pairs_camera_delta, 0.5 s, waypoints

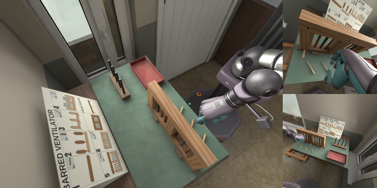R 273 116 561, 22 57 79, -98 15 16, 9, tips 18 30 106, 18 65 108, 6 43 74, -10 40 66, -22 39 60. Base. Camera 707, -6 -52 -85

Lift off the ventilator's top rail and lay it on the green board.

position x=-28 y=-89 z=-74 rotation rx=-1.9 ry=-27.8 rz=-27.3 grip=+1 index index_x=+1 index_y=+0 index_z=+0 middle middle_x=+0 middle_y=+0 middle_z=+0 ring ring_x=+0 ring_y=+0 ring_z=+0 little little_x=+0 little_y=+0 little_z=+0 | base forward=+0 left=+0 turn_left=+0.0
